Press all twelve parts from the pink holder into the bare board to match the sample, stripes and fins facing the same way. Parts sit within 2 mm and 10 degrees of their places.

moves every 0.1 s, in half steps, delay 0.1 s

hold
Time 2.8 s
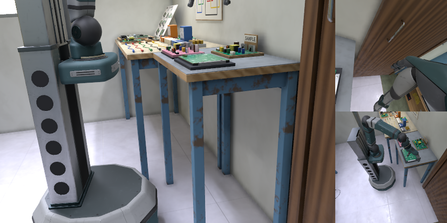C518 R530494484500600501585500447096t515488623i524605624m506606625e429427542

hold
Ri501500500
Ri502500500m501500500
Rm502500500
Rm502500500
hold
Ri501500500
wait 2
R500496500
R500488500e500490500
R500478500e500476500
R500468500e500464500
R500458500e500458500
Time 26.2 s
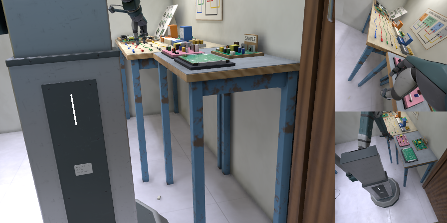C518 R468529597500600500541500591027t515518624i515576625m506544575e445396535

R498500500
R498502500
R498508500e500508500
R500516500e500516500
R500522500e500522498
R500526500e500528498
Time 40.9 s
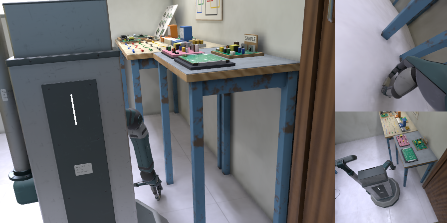C518 R473746611515599497519500598017t515524624i515569625m506544575e453609558

Rt500504500i500496500
Rt499500500i500499500
Rt500505499i500494499m500500499
Rt501511497i502488497m500500497
Rt502516496i502484495
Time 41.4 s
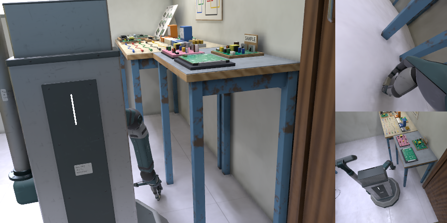C518 R473745611515599497519500598014t515526624i515566626m506544574e453609558

R500498500m500500497
R500494500t502516496i502484495m500500497
R500482500m500500497
R500468500m500500497
R500454500m500500497
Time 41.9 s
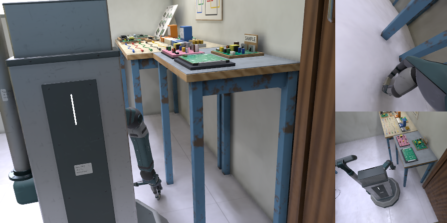C518 R473743611515599497519500598012t515527624i516564625m506544569e454605560

R500446500
R500450500m500500497
R500460500
R500474500m500500497
hold
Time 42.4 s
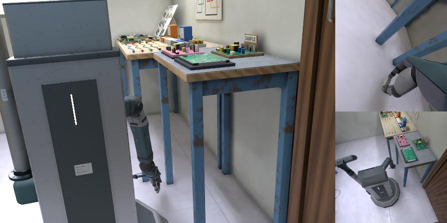C518 R473731611515599497519500598012t515527624i516564625m507544565e455593562

hold
Rm500501498
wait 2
R499476496
R496446491
R495416487
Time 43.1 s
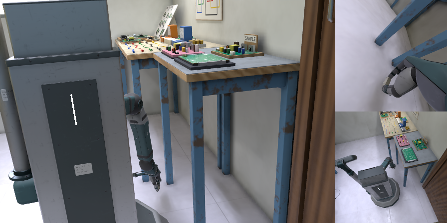C518 R473727610515599497519500598013t515527624i516564625m507545562e455587563

R493400484
R493390482
R492390482
R492388482
R492388482
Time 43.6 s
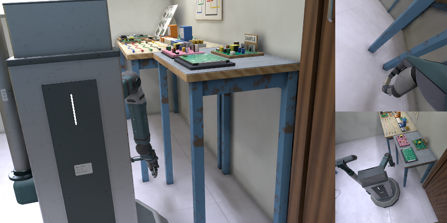C518 R471698605515599497519500598013t515527624i516564625m507545562e454559560

R492388482
R492390482
R492390482
R493390482
R493390482
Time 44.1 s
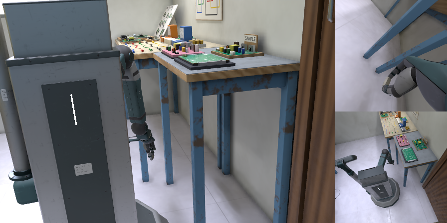C518 R469672601515599497519500598013t515527624i516564625m507545562e449532549

R493392482
R493408484
R496432489
R497464495
R498488498
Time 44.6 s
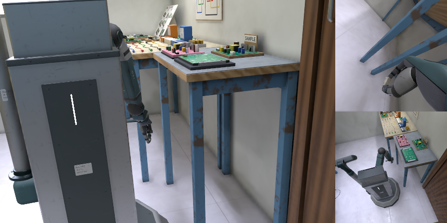C518 R467648597515599497519500598013t515527624i516564625m507545562e443516535

hold
hold
R502498500
R502494500
R500488500e500488500
R500480500e502480502
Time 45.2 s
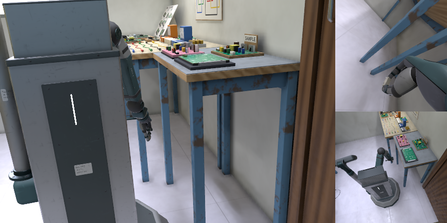C518 R468647597515599497519500598013t515527624i516564625m507545562e443515535

R500474500e501472504
R500468500e502468502
R500462500e500462502
R500456500e498456500
R500450500e497452495
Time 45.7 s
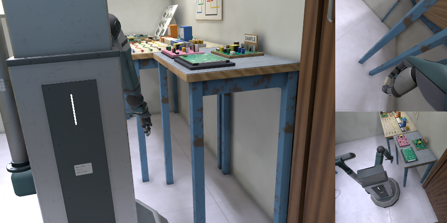C518 R467639597515599497519500598013t515527624i516564625m507545562e443505535

R500446500e495450493
R500450500e497452495
R500456500e500456500
R500458502e500458500
R500458502e500458500
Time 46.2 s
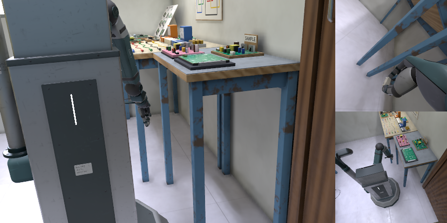C518 R467626597515599497519500598013t515527624i516564625m507545562e443493534

R500458500e500458500
R500458500e500458500
R500458500e500458500
R500460500e500458502
R500458500e500456500
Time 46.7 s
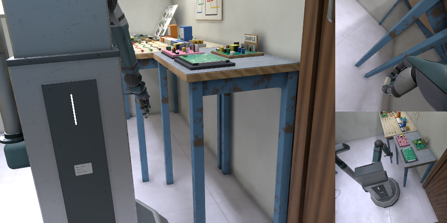C518 R467615597515599497519500598013t515527624i516564625m507545562e443482534

R500458500e500458500
R500458500e500458500
R500460500e500458502
R500456500e500456500
R500456500e500456500
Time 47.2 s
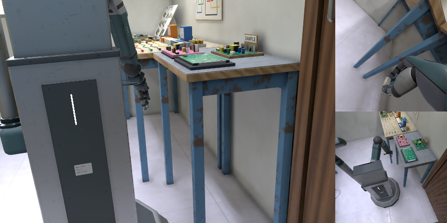C518 R468604597515599497519500598013t515527624i516564625m507545562e443471534

R498456500e500456500
R500454500e500456500
R500456500e500456500
R500458500e500458500
R500460500e500460500
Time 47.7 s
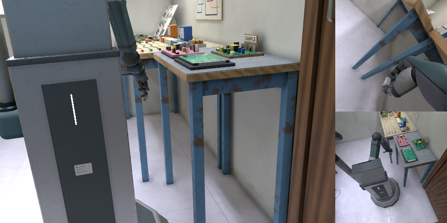C518 R467592597515599497519500598013t515527624i516564625m507545562e443460534

R500458500e500458500
R500456500e500456500
R500458500e500456502
R500456500e500456500
R500454500e500456500
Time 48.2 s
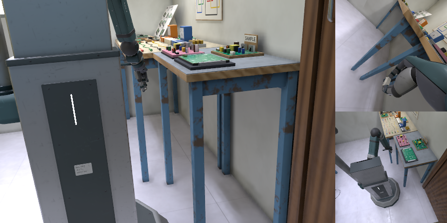C518 R467580597515599497519500598013t515527624i516564625m507545562e443449534

R500454500e500454500
R500456500e500456502
R500456500e500456500
R500456500e500456500
R500456500e500456500
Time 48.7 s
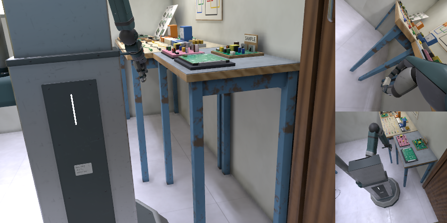C518 R467570597515599497519500598013t515527624i516564625m507545562e443437534

R500456500e500456500
R500456500e500456500
R500456500e500456500
R500458500e500458502
R500458500e500458502
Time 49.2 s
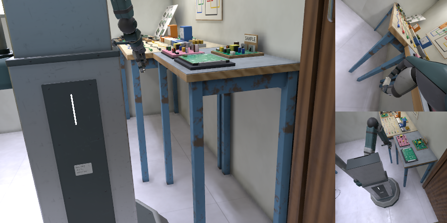C518 R468558597515599497519500598013t515527624i516564625m507545562e443425534

R500460500e502458502
R500466500e503462507
R500472500e503470507
R498480500e501478504
R498486500e500486500
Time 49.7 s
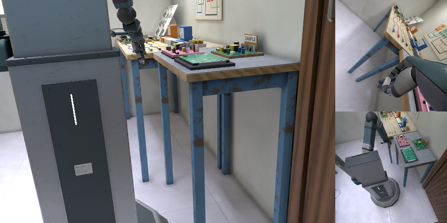C518 R467549597515599497519500598013t515527624i516564625m507545562e443417535

hold
hold
Rt502517495i502486496
hold
hold
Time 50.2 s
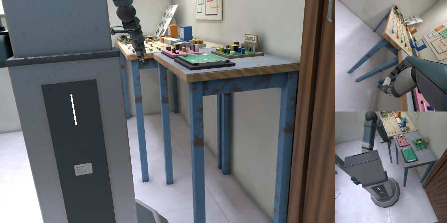C518 R467548597515599497519500598012t516528624i516565625m507545562e443416535

R500496500
R500486500e500486500
R500470500e500470500
R500454500e498456498
R500444500e497450493
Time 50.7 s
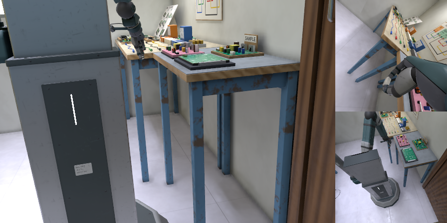C518 R467541597515599497519500598012t516528624i516565625m507545562e443410535

R500448500e497450495
R500454500e498454498
R500460500e500460502
R500460500e502460502
R500468500e504464509
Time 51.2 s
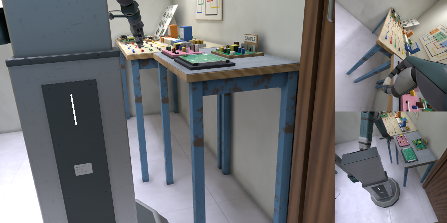C518 R467530597515599497519500598012t516528624i516565625m507545562e443398534

R500482502e504478509
hold
R500500500
hold
hold
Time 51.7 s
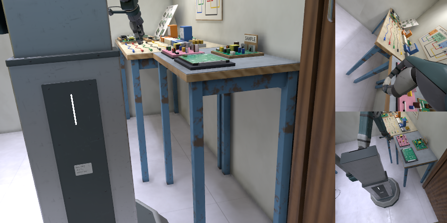C518 R467528597515599497519500598012t516528624i516565625m507545562e443396535

R514498481500504500500
R529498459500512500500
R546498436502520502500
R558500420502526502500
R563500413502528502500
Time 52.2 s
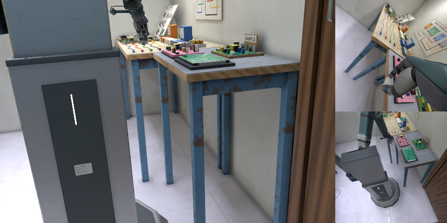C518 R477528583513599496534500594012t516528624i516565625m507545562e447394530

R566498410500530502500
R566498410499532504500
R568500408502532502500
R568500410502532502500
R568500408502534502500
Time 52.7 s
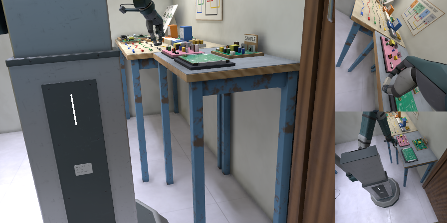C518 R492528563509599494557500582012t516528624i516565625m507545562e456391521

R569500406502534502500
R569498406502534502500
R566498408502534502500
R567500406502534500500
R569500406502534500500
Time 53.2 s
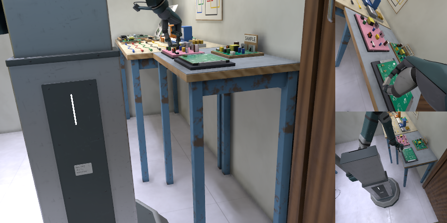C518 R510528538505600494581500558012t516528624i516565625m507545562e464391510

R569500406502534500500
R567498406502534502500
R567498406502534500500
R567498406502532500500
R567500404502532500500
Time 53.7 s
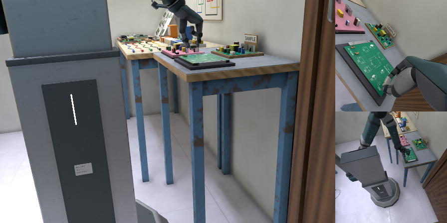C518 R526528515502600496595500532012t516528624i516565625m507545562e470392498

R565500403502530500500t501515496i502484495
R565500403502530500500
R565498405502528500500
R565500405502528500500
R564500407502526498500
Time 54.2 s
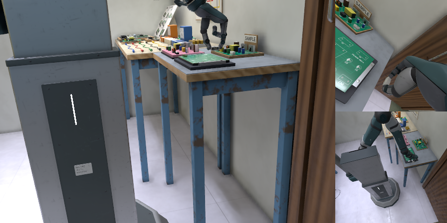C518 R543528492500600498600500506012t516528624i515565625m507545562e476395487

R562500409502524498500
R551498421502520500500
R537498438502516500500
R522498466
hold
